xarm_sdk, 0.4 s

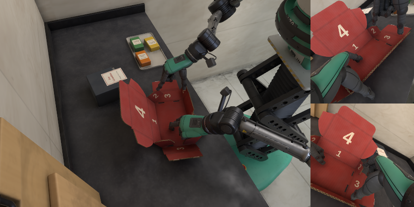R 484 -13 73, 14 14 -98, 99 -1 14, 62, tips 15 -7 125, 16 97 126, 6 44 74, -10 40 66, -21 39 59. L 446 151 19, -9 -23 -97, -93 37 0, 96, tips 16 12 123, 24 -105 124, 6 -106 125, -10 -40 66, -21 -39 60. Base. Camera 632 571 743, -9 -61 -79, -99 15 0
right.set_servo_cartesian([483.8, -13.2, 73.4, 171.8, -8.2, 90.7])
right.set_gripper_position(548)
right.move_thumb(14.8, -6.6, 124.6)
right.move_index(16.1, 96.7, 126.5)
right.move_middle(6.4, 44.0, 73.9)
right.move_ring(-9.8, 39.8, 65.6)
right.move_little(-21.5, 39.1, 59.2)
left.set_servo_cartesian([446.0, 151.3, 19.4, -179.8, -14.0, -111.6])
left.set_gripper_position(850)
left.move_thumb(16.3, 11.9, 123.2)
left.move_index(23.7, -105.2, 124.5)
left.move_middle(6.3, -105.6, 125.2)
left.move_ring(-10.0, -40.3, 65.9)
left.move_little(-21.3, -39.1, 59.8)
base.move(0.0, 0.0, 0.0)

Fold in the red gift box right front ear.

right.set_servo_cartesian([457.0, -41.2, 43.7, 171.8, -8.1, 82.0])
right.set_gripper_position(568)
right.move_thumb(14.8, -6.7, 124.5)
right.move_index(15.2, 100.4, 125.3)
right.move_middle(6.4, 44.3, 73.2)
right.move_ring(-9.8, 39.8, 65.8)
right.move_little(-21.0, 39.2, 58.3)
left.set_servo_cartesian([445.4, 152.8, 6.0, -183.1, -14.3, -110.7])
left.set_gripper_position(845)
left.move_thumb(15.2, 12.5, 123.3)
left.move_index(23.8, -106.0, 124.5)
left.move_middle(2.3, -116.5, 124.3)
left.move_ring(-9.7, -40.2, 65.5)
left.move_little(-21.0, -39.1, 59.9)
base.move(-0.2, 0.0, 0.0)
